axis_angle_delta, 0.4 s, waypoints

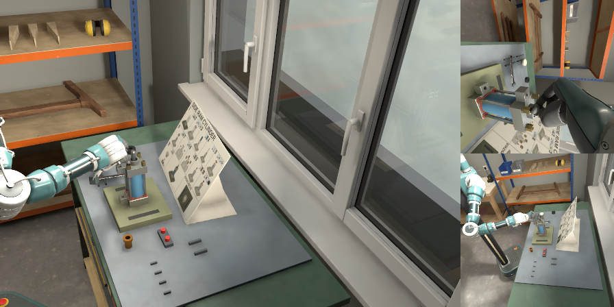R 355 -422 1011, 65 -23 -72, 34 94 1, 0, tips 9 54 117, 18 43 120, 7 46 63, -10 42 57, -22 42 52. Base. Camera -697 -1204 1920, 77 31 -56, 40 -91 6

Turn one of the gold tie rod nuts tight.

position: -0.9 -0.3 -0.7; rotation: 0.05 1.00 0.05 1.1; gripper: 1.4; thumb: 0.5 -2.7 0.9; index: -0.2 2.8 0.5; middle: 0.0 -0.2 0.7; ring: 0.0 -0.2 0.8; little: 0.1 -0.2 0.7
base: 0.0 0.0 -0.1
